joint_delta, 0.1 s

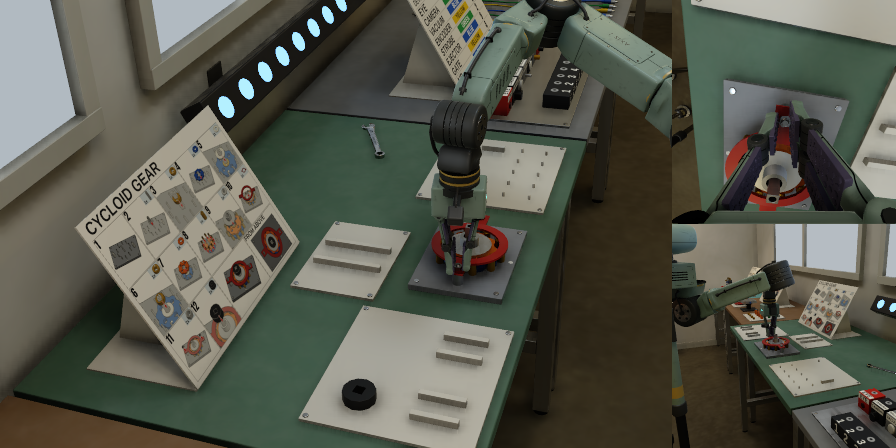R joints 49 110 -92 120 107 -78 165, 634 84 53, 0 0 -100, 99 -11 0, 11. Torso joints 574. Base. Camera 679 1383 912, 10 -85 -52, -99 -8 -6

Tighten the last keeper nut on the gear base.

R501500501497501498496514 B500500500
